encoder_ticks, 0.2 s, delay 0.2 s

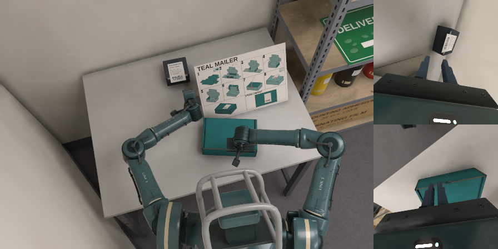R joints 115 16 -111 106 -75 70 -98, 407 -14 940, 10 1 -100, -2 100 1, 9. L joints 90 34 -100 83 37 -66 -6, 684 230 928, 76 25 -60, 57 18 80, 30. Torso joints 336. Base. Camera -157 45 2324, 44 11 -89, 9 -99 -8
3358,2234,790,3252,1193,2850,937,9,3070,2437,906,2995,2469,1300,1979,30,336,0,0,2048

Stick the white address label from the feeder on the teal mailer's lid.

3358,2235,790,3253,1193,2849,937,9,3021,2408,879,2873,2225,1392,2118,30,336,0,0,2048
